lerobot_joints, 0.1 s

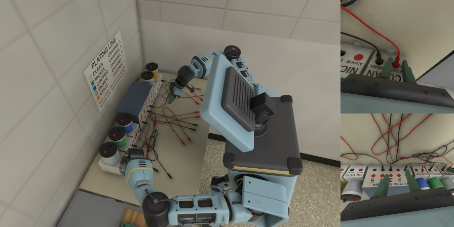R joints 134 66 -112 118 86 -65 34, 493 -299 217, 40 14 -91, -33 95 1, 44. L joints 107 24 -109 80 69 -60 67, 628 134 55, 41 0 -91, -1 100 0, 26. Torso joints 469. Base. Camera 265 535 1109, 17 -62 -77, -96 -27 1
{"right_j1.pos": 134.0, "right_j2.pos": 65.9, "right_j3.pos": -112.1, "right_j4.pos": 118.2, "right_j5.pos": 86.3, "right_j6.pos": -65.4, "right_j7.pos": 34.5, "right_grip.pos": 40, "left_j1.pos": 107.2, "left_j2.pos": 23.7, "left_j3.pos": -108.5, "left_j4.pos": 80.2, "left_j5.pos": 69.2, "left_j6.pos": -59.6, "left_j7.pos": 66.8, "left_grip.pos": 23, "t1.pos": 469.1, "forward.pos": 0.0, "left.pos": 0.0, "turn_left.pos": 0.0}

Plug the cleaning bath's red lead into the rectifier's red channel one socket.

{"right_j1.pos": 131.8, "right_j2.pos": 63.0, "right_j3.pos": -113.3, "right_j4.pos": 118.8, "right_j5.pos": 80.1, "right_j6.pos": -65.3, "right_j7.pos": 48.0, "right_grip.pos": 40, "left_j1.pos": 111.2, "left_j2.pos": 28.1, "left_j3.pos": -108.1, "left_j4.pos": 88.2, "left_j5.pos": 69.9, "left_j6.pos": -62.4, "left_j7.pos": 68.3, "left_grip.pos": 23, "t1.pos": 468.8, "forward.pos": 0.0, "left.pos": 0.0, "turn_left.pos": 0.0}
